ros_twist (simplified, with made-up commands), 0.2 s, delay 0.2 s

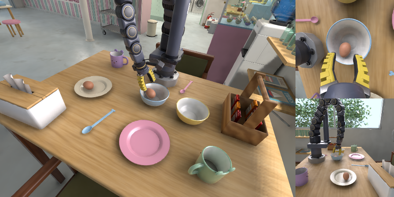R 16 206 93, -33 -21 -92, 20 94 -28, 44. Camera -172 687 450, 27 -71 -66, -90 -42 8

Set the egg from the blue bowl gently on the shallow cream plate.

twist: {linear: {x: -0.023, y: -0.015, z: -0.075}, angular: {x: 0.00, y: 0.00, z: 0.00}}
gripper: {position: 0.043}
